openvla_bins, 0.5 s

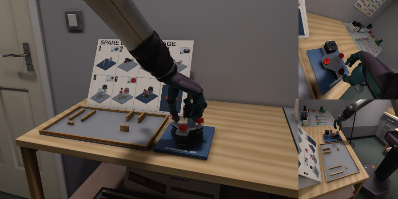R 98 45 712, 3 94 33, 97 -11 22, 32, tips 15 24 124, 23 71 125, 6 71 125, -10 41 66, -21 39 59. Camera 388, -2 -94 -33

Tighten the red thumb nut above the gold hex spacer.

129 133 130 128 128 128 87 128 125 128 128 129 128 128 130 129 128 128 128 127 128 129
